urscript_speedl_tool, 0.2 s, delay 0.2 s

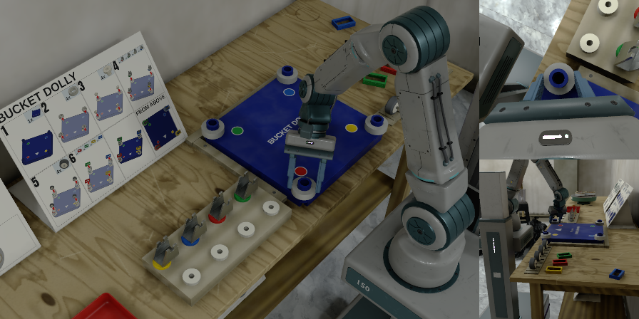R 161 1146 1020, -11 85 -52, -98 1 21, 54. Base. Camera 1200, 1 72 69, 100 -1 0

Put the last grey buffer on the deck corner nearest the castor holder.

speedl(in_tool([0.000, 0.000, 0.000, 0.00, 0.00, 0.00]), a=5)
rq_move(88)
set_base([0.000, 0.000, 0.00])
